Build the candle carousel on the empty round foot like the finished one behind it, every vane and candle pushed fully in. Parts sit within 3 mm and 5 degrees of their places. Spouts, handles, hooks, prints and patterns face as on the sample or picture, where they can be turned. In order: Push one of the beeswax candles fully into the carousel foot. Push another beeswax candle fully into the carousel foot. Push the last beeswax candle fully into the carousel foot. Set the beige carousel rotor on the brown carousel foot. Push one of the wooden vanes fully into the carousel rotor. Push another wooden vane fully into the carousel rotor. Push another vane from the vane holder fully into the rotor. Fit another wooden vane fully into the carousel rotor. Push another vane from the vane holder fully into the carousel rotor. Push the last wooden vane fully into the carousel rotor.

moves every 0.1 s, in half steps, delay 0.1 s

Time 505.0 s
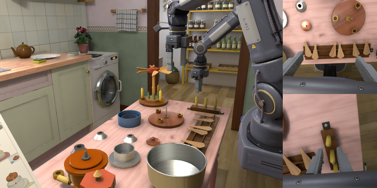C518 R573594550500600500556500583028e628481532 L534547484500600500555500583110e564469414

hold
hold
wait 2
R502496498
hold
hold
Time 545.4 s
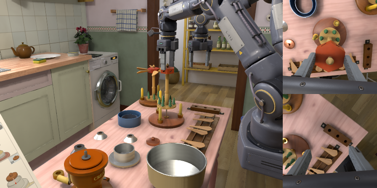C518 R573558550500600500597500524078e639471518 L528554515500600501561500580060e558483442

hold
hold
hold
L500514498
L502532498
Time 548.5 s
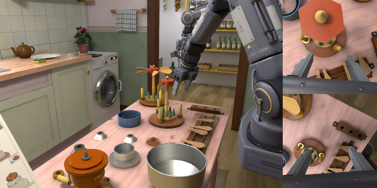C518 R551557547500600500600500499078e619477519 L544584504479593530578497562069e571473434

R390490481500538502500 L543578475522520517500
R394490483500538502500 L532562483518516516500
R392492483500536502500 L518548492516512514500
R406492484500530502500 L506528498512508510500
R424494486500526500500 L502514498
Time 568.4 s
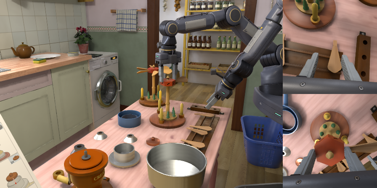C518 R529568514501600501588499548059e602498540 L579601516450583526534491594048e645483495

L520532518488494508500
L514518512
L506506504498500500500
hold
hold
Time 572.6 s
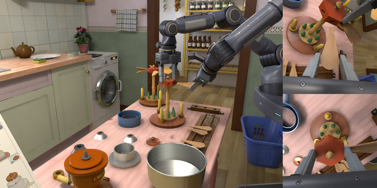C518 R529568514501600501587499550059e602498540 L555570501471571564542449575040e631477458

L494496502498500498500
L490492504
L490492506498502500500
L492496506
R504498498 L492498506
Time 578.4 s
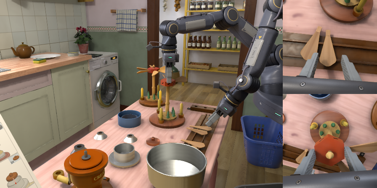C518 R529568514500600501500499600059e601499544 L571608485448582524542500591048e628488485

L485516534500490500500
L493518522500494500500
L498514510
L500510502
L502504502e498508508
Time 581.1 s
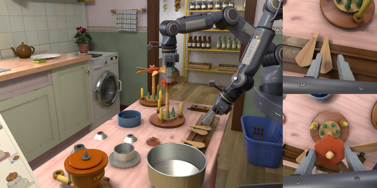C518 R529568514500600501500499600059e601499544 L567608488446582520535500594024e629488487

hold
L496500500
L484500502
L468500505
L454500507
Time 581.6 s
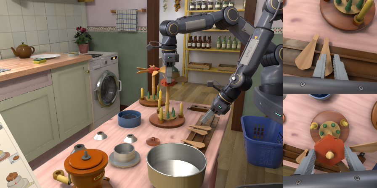C518 R529568514500600501500499600059e601499544 L565608489446582520535500594015e628488487

L446504509e469516477
L448508507500498500500
L462518505
L482526502
L498526500
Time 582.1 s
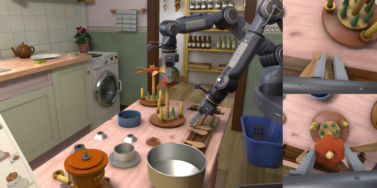C518 R529568514501600501500499600059e601499544 L553611491447582520534500594015e621492482

L502516500
L502506500
L502502500
hold
hold
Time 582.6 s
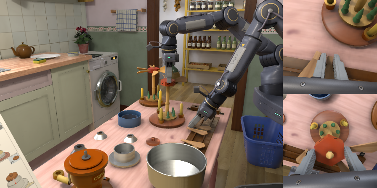C518 R529568514500600501500499600059e601499544 L553615491446582520534500594015e619496484

hold
L502498498500500500485
hold
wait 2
L502498502
L502496504
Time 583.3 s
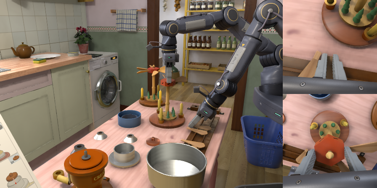C518 R529568514500600501500499600059e601499544 L553614491446582520535500594011e619496484

L502494510
L500496514
L500498514
L502502508
L502502504
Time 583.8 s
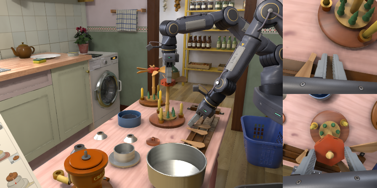C518 R529568514500600501500499600059e601499544 L552614493446582520534500594011e620496485

hold
hold
hold
L502498500500500500537
hold
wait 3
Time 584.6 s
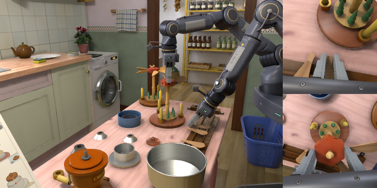C518 R529568514500600501500499600059e601499544 L552614494447582520534500594022e620496486

hold
hold
hold
L502490500
L502476500
L518466494
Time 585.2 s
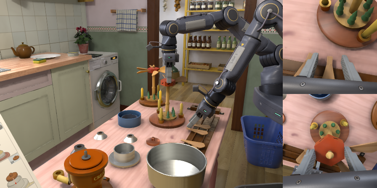C518 R529568514500600501500499600059e601499544 L552614494446582520534500594048e620496485

L544470483
L561480477
L565490474
L552498481e523496527
L532500487e512500520
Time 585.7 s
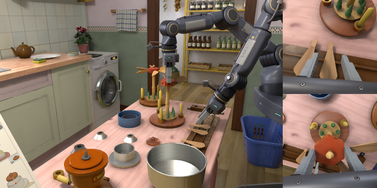C518 R529568514500600501500499600059e601499544 L565608489446582520534500594048e629488487

L516500494e504502508
Le498502500
hold
hold
hold
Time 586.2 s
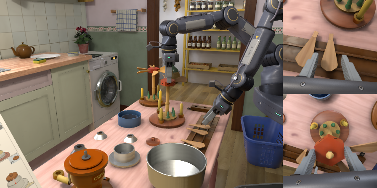C518 R529568514500600501500499600059e601499544 L567608488446582520534500594048e630488489

L502510500
L502520500
L502526500
L502528500
L502522500502500502500
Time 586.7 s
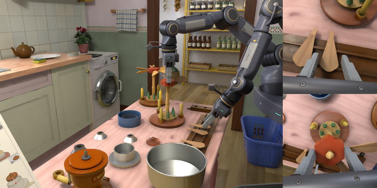C518 R529568514500600501500499600059e601499544 L567612488447582520534500594048e628492491

L502512500
hold
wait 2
L502500500500500500460
L502500500500500500460
L502498500500500500460
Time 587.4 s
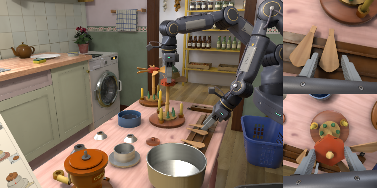C518 R529568514500600501500499600059e601499544 L567615488446582520534500594048e626495494

L502498498500500500460
hold
hold
L502492500
L502482500
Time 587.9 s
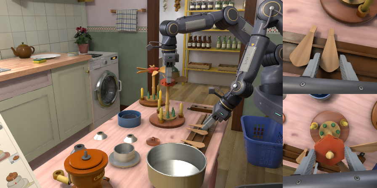C518 R529568514500600501500499600059e601499544 L567615488446582520534500594040e626495494

L496462506506502498500
L488442516516504492500
L482436518520506490500
L484446512518506492500
L490462508514506496500
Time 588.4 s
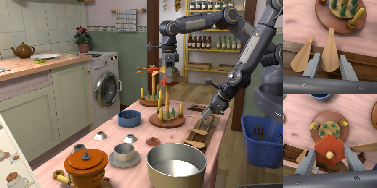C518 R529568514500600501500499600059e601499544 L565603491451582530537488592040e626484475

L494468508512504496500
L496470510510504494500e490500400
L494468510510504494500e487510384
L486464508512504498500e498504432
L486462508512504498500e514490504
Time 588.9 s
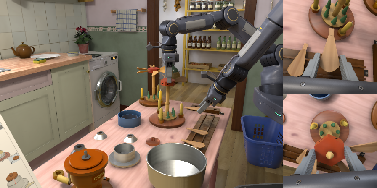C518 R529568514500600501500499600059e601499544 L562595494456581540539477589040e624482448

L496468514510504494500
L496466512510504494500
L492466510510504496500
L486454512516504494500
L480432520524508489500
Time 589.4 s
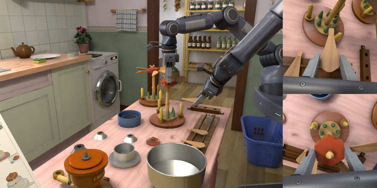C518 R529568514500600501500499600059e601499544 L559585496461578549541467585040e628479451

L479428523524508487500
L482440520520508490500
L488460514514504494500
L492476506508502498500
L496488502504502500500
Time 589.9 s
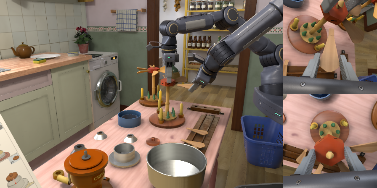C518 R529568514500600501500499600059e601499544 L554571501470571564542450576040e630478453

L500494502
L502498502
hold
hold
L496498502
L488498504500502502500
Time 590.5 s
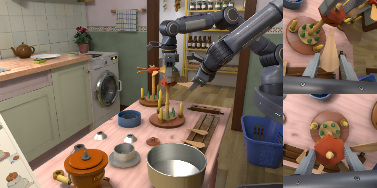C518 R529568514500600501500499600059e601499544 L554570501471570565543449575040e630478452

L488498506
L492498506
R504498500 L492498506
R506498500 L492498506
R508498498 L492498506
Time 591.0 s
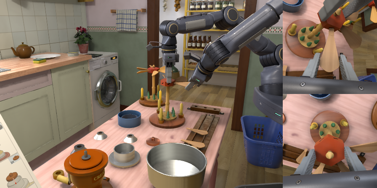C518 R529568514500600501500499600059e601499544 L551570503471570565544449574040e628479454

R510498496 L488498506
R512498494500498498500 L488498506
hold
hold
hold
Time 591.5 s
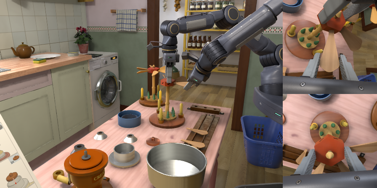C518 R529568514499600501500499600059e602498545 L550570503472570565544449574040e627480455

L490496504
R508498496 L484496508
R510498496 L480496510
L482498510
R512498494
hold
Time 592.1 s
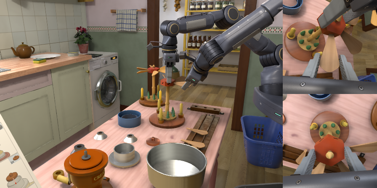C518 R529568515499600501500499600059e602498545 L547570505472571565544449574040e625481456

R510498494 L496496500
R506498496 L500496498
hold
L502498500
hold
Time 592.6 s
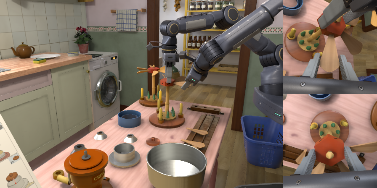C518 R529568514500600501500499600059e601499544 L547570505471570565544449574040e626481456

hold
L500498500500500500510
L500498500500500500508
hold
hold
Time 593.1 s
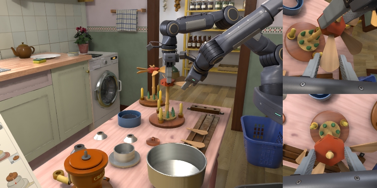C518 R529568514500600501500499600059e601499544 L547570505471570565544449574040e626481456

L502498500
hold
L506496496
L510494492
L527488477
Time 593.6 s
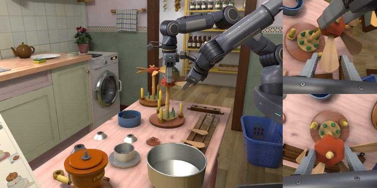C518 R530568514500600501500499600059e601499544 L547570504471570565544449574048e626481456

L551482459
L555498447494498504500
L537536449484498508500
R502500500498488500500 L519570456476498513500e490506490
R500500500498470500500 L513586456472496515500e478514489
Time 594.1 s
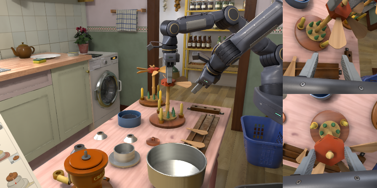C518 R530568514500600501499499600059e601499544 L557573494467573560545456578048e633476450

R502498500500446500500 L513588454470496515500e474518485
R502498500500424500500 L513588452470496515500
R502498500500424500500 L511574458474496515500
R502498500498444500500 L509552470482498508500
R502498500500462500500 L510536480488500504500e474540419
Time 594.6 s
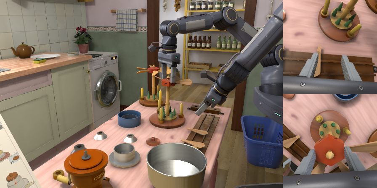C518 R530568514500600501445499584059e600500547 L560595482456581539546483587048e625482440

R502498500498470500500 L508530486490500504500e475554391
R502498498500472500500 L504522482492498506500e480560394
R504498500500472500500 L508524486490500504500
R504498500500468500500 L504524486490498506500
R504498500498460498500 L506530484490498508500
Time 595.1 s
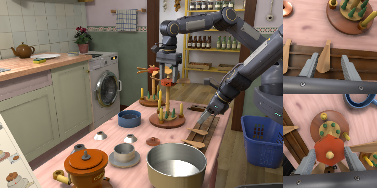C518 R530568514500600501424499565059e600500548 L561602477452582531545493589048e620495418

R502498500498458498500 L506532482490498508500
R502500500498474500500 L504522488492500504500
R504498500500492500500 L504510494496500502500
hold
hold
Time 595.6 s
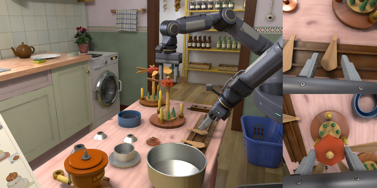C518 R530568514500600501413500549059e600501548 L561608474449582526545500589048e618501413

R502498502 L502500502
hold
L502502502
L502510500
L502520500500498500500
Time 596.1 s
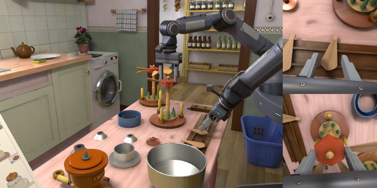C518 R530568514500600501413500549059e600501548 L561609474449582526545500589048e617503412

L502528500
L502528502500498500500
L502520500
L502510500
hold
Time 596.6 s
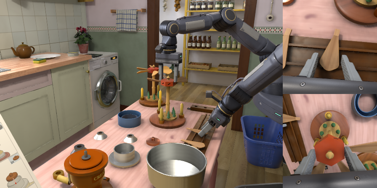C518 R530568514501600501413500549059e600501548 L561615474449582525544500590048e614509410

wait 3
L502498502500500500460
L502498502500500500460
L500498500500500500460
hold
L502498500500500502460
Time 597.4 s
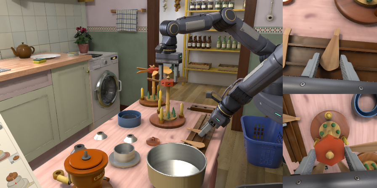C518 R530568514500600501413500549059e600501548 L561615474449582525544499590041e614510410

L502500502500500502490
L502500502498500500490
L502490500498500500490
L502478502500500500500
L500458516508498496500
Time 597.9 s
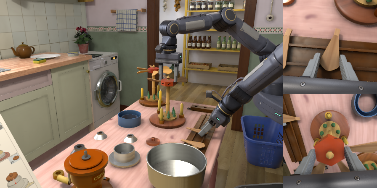C518 R530568514501600501413500549059e600501548 L561614474448582525544500590040e614510410

L497440536516496490500e521432546
L495438542518496488500
L497450536516496490500
L499462526512496492500e517450554
L499462524512496494500
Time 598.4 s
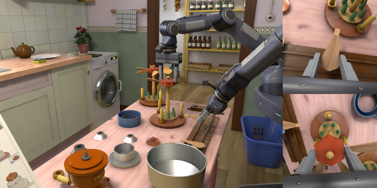C518 R530568514500600501413500549059e600501548 L560601482454582533540486590040e619495420

L497460526512498494500
L497450536516496490500
L495430548524494485500
L493414554528494483500
L489412554528494481500
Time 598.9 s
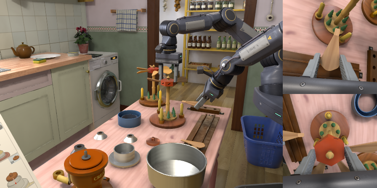C518 R530568514500600501413500549059e600501548 L558586492460580544534468588040e622494417

L487424544524494483500
L487442532518496490500
L490464518512498494500
L494482508
L498492502
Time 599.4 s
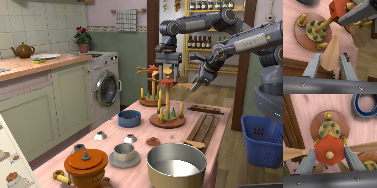C518 R530568514500600501413500549059e600501548 L555571500467576556527451583040e621500410

hold
hold
hold
L494496504
L488494506
L488496506
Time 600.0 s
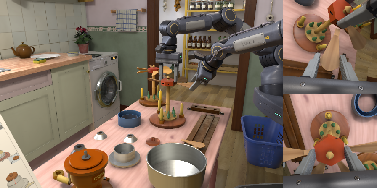C518 R530568514500600501413500549059e600501548 L553570501466576556527451583040e621500411

L490498506
R504498500 L492498506
R506498500 L492498506
R508498498 L490498506
R510498496 L486498506502498502500
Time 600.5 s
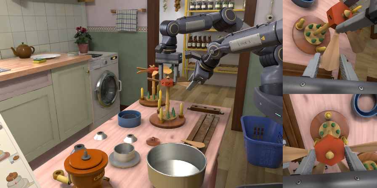C518 R529568514500600501413499550059e600501548 L551570502467576556527451583040e619501412

R512498492
L492494506
hold
hold
L486496510
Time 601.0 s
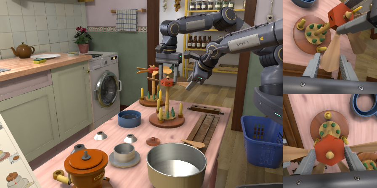C518 R529568515499600501413498550059e600500548 L550570502468576556526451583040e618502412

L480496512
R514500490 L478496515
L480496512
L492500506500500502470
hold
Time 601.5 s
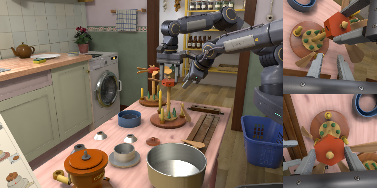C518 R531568513500600501413499549059e600500548 L546570504466576556526450583030e616503414

L502498500500500500500
hold
hold
R502498500500500500500
L502500500500500500540
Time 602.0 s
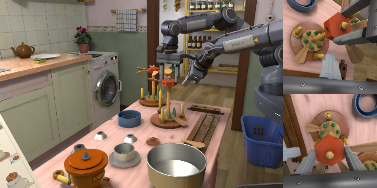C518 R531568513500600501413499549059e600500548 L546570505466576556526450583000e615504415

L502512498496502504540
L502528496492506510540
L504550492486512518540
L502572486483514522540
L502582486481516526535
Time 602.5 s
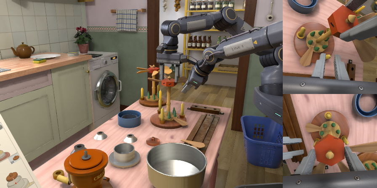C518 R531568513500600501413499549059e600500548 L546578503463576553536459584025e615504416

L502582486479516529500
L504566488483514522500
L502546492486510516500e491486546
L502536492490506512500e493484552
L508538498492508508500e498472582
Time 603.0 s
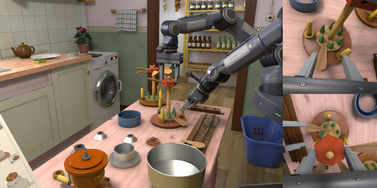C518 R531568513500600501413499549059e600500548 L546596500454576546552480583053e612500426

L508538496490508510500e503464620
L502544492488508516500e503474646
L500548488486510518500e497500634
L498538488488508516500e494512592
L498520490492504510500e495512544
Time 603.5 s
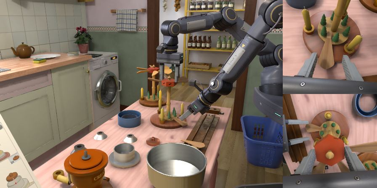C518 R531568514500600501413500549059e600500548 L546608498448573543561496579053e612495460

Le498508518
L502502498
hold
hold
L502508500
L502518500
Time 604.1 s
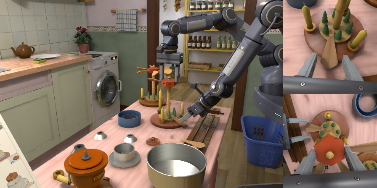C518 R531568513500600501413499549059e600500548 L546609498447573542561499579053e612496462

L502524500
L502524500502500498500
L502520500
L502512500
hold
